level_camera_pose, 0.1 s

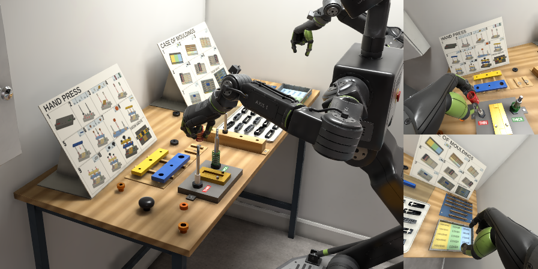R 409 597 2027, 0 100 -1, -69 0 72, 27, tips 15 18 125, 15 75 126, 7 44 74, -10 40 66, -21 39 60. L 9 635 1326, 6 94 34, 98 1 -19, 15, tips 16 -32 125, 24 -63 126, 7 -61 125, -10 -43 56, -22 -42 51. Base. Camera 828, 1 43 90, 100 -2 0
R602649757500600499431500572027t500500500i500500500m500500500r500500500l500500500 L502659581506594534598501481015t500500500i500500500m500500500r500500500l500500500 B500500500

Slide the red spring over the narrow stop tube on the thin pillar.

Rt501500500m499500499r500500499l501500499 L502661581506594534598500481001t501491498i499505498m499504498l501500501
